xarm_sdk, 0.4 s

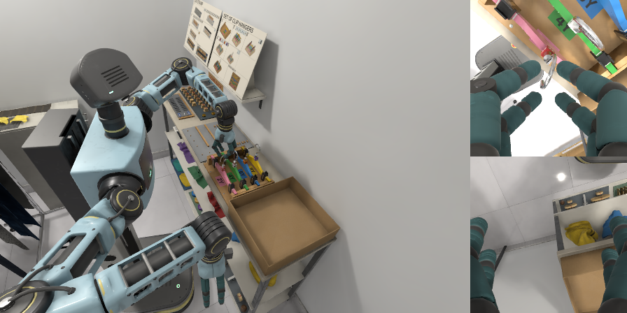R 290 -376 214, 0 0 -100, 0 100 0, 112, tips 19 -66 131, 19 66 131, -19 66 131, -19 -66 131. L 416 140 192, 0 0 -100, 86 -51 0, 14, tips 18 15 131, 19 -15 131, -19 -15 132, -19 15 131. Base. Camera 260 -618 874, 20 71 -67, 98 -20 7
right.set_servo_cartesian([290.1, -375.6, 214.3, 179.9, -0.1, -179.9])
right.set_gripper_position(850)
right.move_thumb(18.6, -65.8, 131.2)
right.move_index(18.6, 65.7, 131.2)
right.move_middle(-18.6, 65.7, 131.2)
right.move_ring(-18.6, -65.7, 131.2)
left.set_servo_cartesian([416.0, 139.5, 191.5, 179.9, 0.1, 59.3])
left.set_gripper_position(107)
left.move_thumb(18.2, 15.0, 131.4)
left.move_index(18.6, -15.2, 131.2)
left.move_middle(-18.6, -14.8, 131.6)
left.move_ring(-18.6, 14.7, 130.6)
base.move(0.0, 0.0, 0.0)

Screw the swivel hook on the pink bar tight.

right.set_servo_cartesian([290.0, -375.5, 214.4, 180.0, -0.1, -179.9])
left.set_servo_cartesian([416.0, 139.4, 178.9, 179.9, 0.1, 113.7])
left.set_gripper_position(106)
left.move_thumb(17.8, 15.7, 131.7)
left.move_index(18.6, -15.1, 131.2)
left.move_middle(-18.6, -14.7, 131.7)
left.move_ring(-18.6, 14.8, 130.5)
base.move(-0.1, 0.2, 0.0)
